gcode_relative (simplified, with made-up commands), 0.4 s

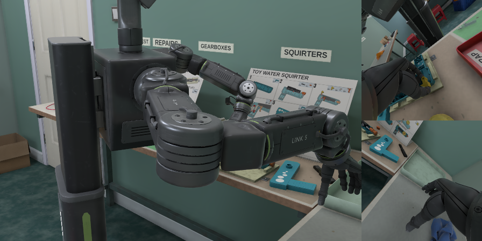R 378 -428 938, 0 0 -100, 97 26 0, 81, tips 13 -10 103, 18 89 104, 3 90 105, -11 90 102, -24 88 86. L 457 152 849, 0 0 -100, 83 56 0, 13, tips 14 -22 104, 13 -58 105, 5 -37 53, -9 -36 47, -18 -35 43. Base. Camera -201 -975 1323, 36 89 -29, 93 -38 -1

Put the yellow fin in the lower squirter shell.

T2 G91 G1 X0.2 Y-0.5 Z-2.3 A0.0 B0.0 C0.0 S0.0
